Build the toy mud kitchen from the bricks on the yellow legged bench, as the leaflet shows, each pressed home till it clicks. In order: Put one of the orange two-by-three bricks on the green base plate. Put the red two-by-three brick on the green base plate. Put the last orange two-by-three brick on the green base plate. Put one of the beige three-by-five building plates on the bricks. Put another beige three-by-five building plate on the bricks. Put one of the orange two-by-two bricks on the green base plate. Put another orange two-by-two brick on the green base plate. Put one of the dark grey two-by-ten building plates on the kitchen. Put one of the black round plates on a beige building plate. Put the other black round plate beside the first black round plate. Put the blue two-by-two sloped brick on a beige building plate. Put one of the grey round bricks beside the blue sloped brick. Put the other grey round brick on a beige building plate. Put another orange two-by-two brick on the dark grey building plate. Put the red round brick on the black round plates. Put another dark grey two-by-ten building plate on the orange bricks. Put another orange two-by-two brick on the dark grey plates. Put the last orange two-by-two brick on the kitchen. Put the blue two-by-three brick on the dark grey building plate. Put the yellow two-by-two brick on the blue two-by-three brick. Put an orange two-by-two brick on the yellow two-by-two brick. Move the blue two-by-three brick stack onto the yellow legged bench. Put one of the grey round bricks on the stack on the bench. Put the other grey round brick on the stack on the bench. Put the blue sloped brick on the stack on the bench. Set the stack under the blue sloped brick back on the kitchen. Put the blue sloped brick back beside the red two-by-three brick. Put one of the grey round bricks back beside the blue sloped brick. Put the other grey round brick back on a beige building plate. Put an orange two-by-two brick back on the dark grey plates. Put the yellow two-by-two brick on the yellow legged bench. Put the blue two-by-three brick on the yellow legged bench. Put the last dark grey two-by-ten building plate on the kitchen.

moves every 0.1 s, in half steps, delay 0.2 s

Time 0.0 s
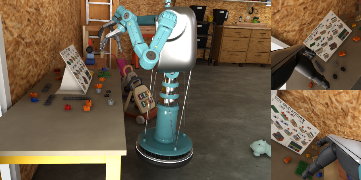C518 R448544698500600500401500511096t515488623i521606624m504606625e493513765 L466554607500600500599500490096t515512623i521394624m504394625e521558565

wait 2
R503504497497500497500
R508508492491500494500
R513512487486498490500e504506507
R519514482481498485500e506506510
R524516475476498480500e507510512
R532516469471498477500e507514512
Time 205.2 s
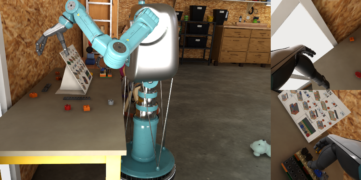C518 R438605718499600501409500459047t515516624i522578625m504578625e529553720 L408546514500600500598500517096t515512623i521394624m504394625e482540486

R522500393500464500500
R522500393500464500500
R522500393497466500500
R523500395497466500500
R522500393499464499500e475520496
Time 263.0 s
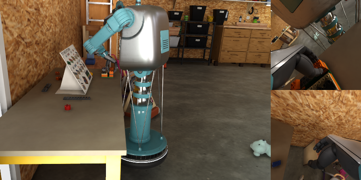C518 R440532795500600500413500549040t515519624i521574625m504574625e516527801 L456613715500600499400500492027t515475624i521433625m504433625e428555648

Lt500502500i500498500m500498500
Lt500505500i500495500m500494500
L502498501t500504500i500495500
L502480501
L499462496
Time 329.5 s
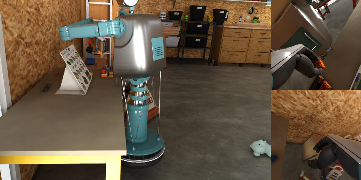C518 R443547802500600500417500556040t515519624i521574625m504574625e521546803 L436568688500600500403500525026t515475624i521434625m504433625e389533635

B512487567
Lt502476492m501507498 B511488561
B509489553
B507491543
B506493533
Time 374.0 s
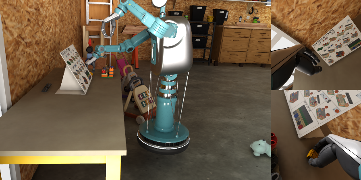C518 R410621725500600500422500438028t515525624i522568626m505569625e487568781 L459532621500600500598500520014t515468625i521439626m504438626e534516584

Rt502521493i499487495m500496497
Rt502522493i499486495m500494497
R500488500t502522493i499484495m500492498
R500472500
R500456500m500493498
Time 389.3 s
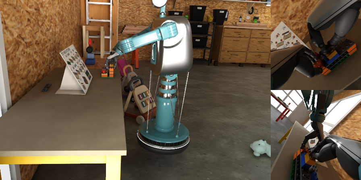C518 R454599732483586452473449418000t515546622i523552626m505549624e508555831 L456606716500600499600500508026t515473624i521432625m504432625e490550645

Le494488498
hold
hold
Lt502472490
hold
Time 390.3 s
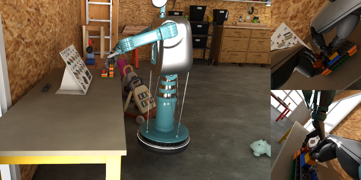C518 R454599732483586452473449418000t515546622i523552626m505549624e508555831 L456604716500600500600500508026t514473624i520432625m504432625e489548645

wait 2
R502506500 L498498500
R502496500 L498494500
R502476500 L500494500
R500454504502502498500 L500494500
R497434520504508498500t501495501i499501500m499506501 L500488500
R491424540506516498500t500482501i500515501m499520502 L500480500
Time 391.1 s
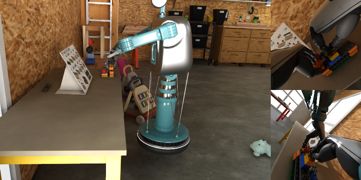C518 R454597732484586452473450418000t515544623i522551626m505549624e507553832 L455604716500600499600500508026t514473624i520432625m504432625e489548645

R486434568510524496500t501477501i501527501m500524502 L500474500
R483454591510526494500t500478501i499523500m500516500 L500472500
R479470603510528494500t500486500i499514499m500511499 L500472500
R479480607510528494500m500506499 L500476500
R477486607510528494500i500502499 L500484500
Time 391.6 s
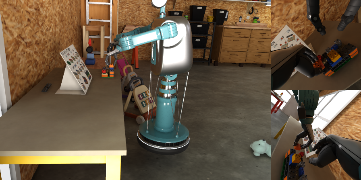C518 R452581746480590461458456420034t515523625i522573627m504571626e513539841 L455598716500600500600500508026t514473624i520432625m504432625e488545645

R477488607510526494500
R475490607510526492500
R469490607510528492500
R461490603508528492500
R449490598508528492500
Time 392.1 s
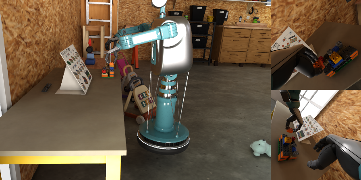C518 R446577774477594474437466430046t515516624i521577625m504577625e527528847 L456595716500600500600500508026t514473624i520432625m504432625e488544645

R435492586508528492500
R418492571508528490500
R403494549508528490500e433522476
R397492527508528490500
R410474499508526492500
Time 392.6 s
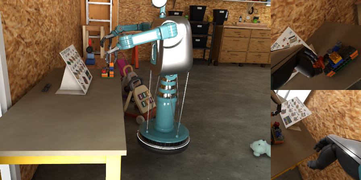C518 R431575799481597486419476447046t515516624i521577625m504577625e525528847 L456595716500600499600500508026t514473624i520432625m504432625e488544645

R439456476508528490500
R495440462506528490500
R547434455506528492500
R577436456506528492500
R585440457504528490500
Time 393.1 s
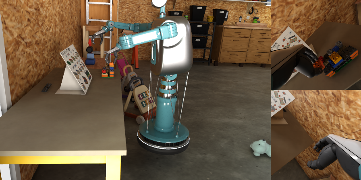C518 R414566799489599495406488468046t515516624i521578625m504577625e508530839 L455595716500600499600500508026t514473624i520432625m504432625e488544645

R585446459502526488500
R583450461502524488500
R567460470500520490500
R547472479500514492500
R524486487500506494500
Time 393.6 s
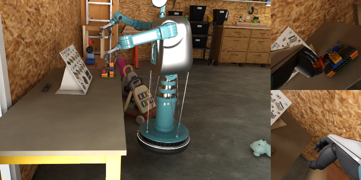C518 R436551788496600500400496492046t515516624i521578625m504577625e511524841 L456595716500600500600500508026t514473624i520432625m504432625e488544645

R508496494
hold
hold
hold
R500500500
L500498500
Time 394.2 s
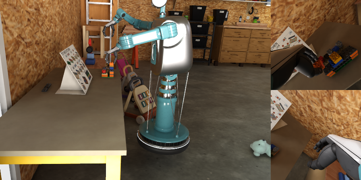C518 R442547785500600500400500498046t515516624i521578625m504577625e509523841 L456595716500600499600500508026t514473624i520432625m504432625e488544645

hold
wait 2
L498492512
L497484526
L497474546e491482542
L498470558e492480554
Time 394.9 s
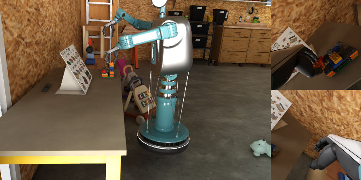C518 R442547785500600500400500498046t515516624i521578625m504577625e509523841 L455594716500600500600500509026t514473624i520432625m504432625e488544646

L496482562502502500500e496488558
L496502556
L497514534
L500518512t501472490
L500514500
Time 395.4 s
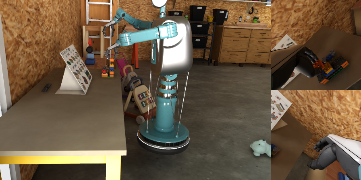C518 R442547785500600500400500498046t515516624i521578625m504577625e509523840 L454590730501600500600499508026t514473624i520432625m504432625e486541659

L500510498
L500506500
L500506500
hold
hold
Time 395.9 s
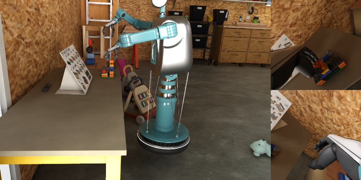C518 R442547785500600500400500498046t515516624i521578625m504577625e509523840 L454593732500600500600500508026t513473624i520432625m504431625e487543660

hold
L500502500500496502500
L500506500500492502500t504473490
L500508502498492500500
L500506502498494500500
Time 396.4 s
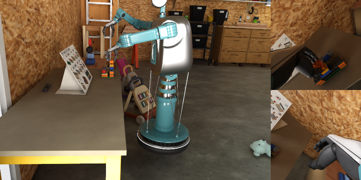C518 R442547785500600500400500498046t515516624i521578625m504577625e510523841 L454594732499600500600500509026t513473624i520432625m504431625e487543661

hold
L500502500500498500500
hold
hold
hold
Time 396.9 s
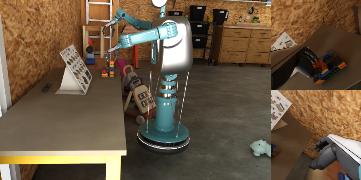C518 R442547785500600500400500498046t515516624i521578625m504577625e510523841 L454595732500600500599500513026t513473624i520432625m504431625e488544663

L500502500
hold
L500504500
L500506500
L500506500
L500504500
hold
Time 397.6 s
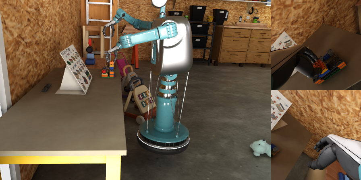C518 R442547785500600500400500498046t515516624i521578625m504577625e510523841 L454596732500600500599500514026t513473624i520432625m504431625e488544663

hold
L500510500
L500516500
L500520500t505472490
L500524498
L502520500
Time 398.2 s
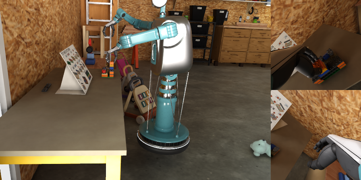C518 R442547785500600500400500498046t515516624i521578625m504577625e510523841 L454597732499600500599501513026t513473624i520433625m504432625e488545663

hold
L500520500
hold
L500518500t503478493i500514496m501507498
L502510500t501492498i500505499m500502499
L502502500t500501500i500499500m500499500
L500500500t500501500i500499500m500499500
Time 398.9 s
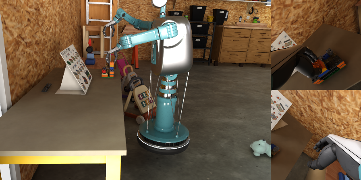C518 R442547785500600500400500498046t515516624i521578625m504577625e510523841 L454597732499600500599501514026t513473624i520433625m504432625e488545663

Lt500502500i500499500m500499500
Lt500502500i500498500m500498500
Lt501506500i500495500m500495500
Li500494500m500495500
L500498500t502504500i500497500m500498500
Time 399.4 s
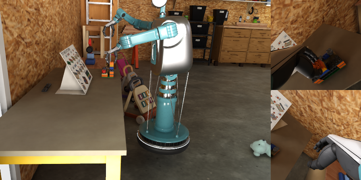C518 R442547785500600500400500498046t515516624i521578625m504577625e510523841 L454597732500600500599500514032t513476624i520429625m504429625e488545663

L500484500e496486498
L502468500t501503500i501498500m500498500e494478498
L506448498t500509500i501492500m500492500e492472496
L514432498t500510500i500491500m500491500e492468496
L526424497e488452494
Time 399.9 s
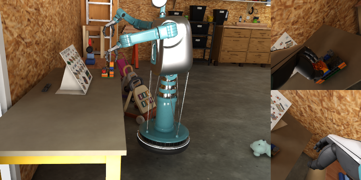C518 R442547785500600500400500498046t515516624i521578625m504577625e510523841 L455593732500600500599500514043t515482624i521424625m504424625e487543663

L538422495500500500500i500497500e486428494
L542428493e490414494
L540436493e494416496
L532452495e498430498
L522468497e502446502
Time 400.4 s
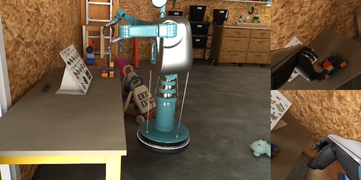C518 R442547785500600500400500498046t515516624i521578625m504577625e510523841 L463573731499600500599501513060t515491624i521416625m504416625e484528661

L510482498e502468500
L504494500
hold
hold
L499496480t500495500i500503500m501503500
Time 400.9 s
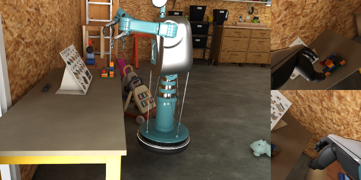C518 R442547785500600500400500498046t515516624i521578625m504577625e509523841 L467567730499600500599501514060t515491624i521416625m504416625e484516661

R502500498 L499492458t500490500i500508500m501508500
R504508484 L494488430500498500500t500487500i500512500m500512500
R507518466500500498500 L493484410t500488500i500512500m500512500
R510530444500498496500e469504481 L493482398t500490500i500512500m500512500e513490400
R516540425500496496500e459506471 L493480396500498498500t500492500i500505500m500505500e523484395
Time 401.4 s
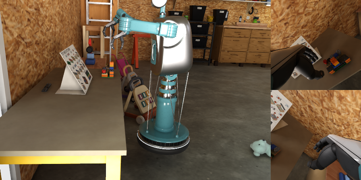C518 R443548783500600500400500498046t515516624i521578625m504577625e509523840 L466565720499600500599501514040t515481624i521425625m504426625e484516653

R518544417502496496500 L493480394t500499500i500505500m500505500
R521548413500496496500 L493480394t500498500
R519548411500498496500 L493482394498498500500t501500500m500501500
R519548411500498494500 L493480394t501491498i500506498m500502499
R519550411500496494500 L493480394500498500500t500498500i500501500m500501500e565494404
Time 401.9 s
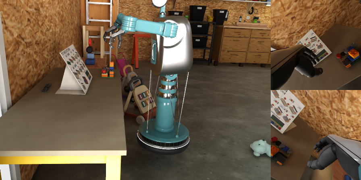C518 R447559763504600500400504495046t515516624i521578625m504577625e498526832 L464560692500600500599500515023t515473624i521435626m504435625e491514625

R519554413500496496500e452524437 L493480394t500496499i500504499m500502499
R518558417500496496500 L493480396500498498500t499502501i500497501m500499501
R518562423500496496500 L493480396
R516568435500498496500 L493480394498498500500
R512570450500498496500 L493482394498496500500i500499500
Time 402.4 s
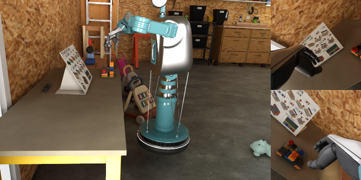C518 R452573740508600501401508492046t515516624i521578625m504577625e484533816 L462555664500600501599500516017t515469624i521438625m504436625e509513600

R507560470 L493480394
R502546490 L493482396
R500524498 L493482398500498500500
R500508500 L493482406
L496486424e546500485
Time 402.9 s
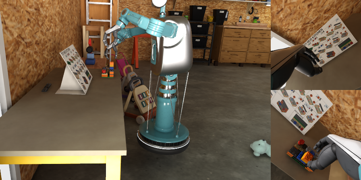C518 R454588731511599501401511491046t515516624i521578625m504577625e481543806 L461550636500600500598500518020t515470624i521436625m504435626e530516586

L496490448e530496491
L497494474
hold
hold
L500500500
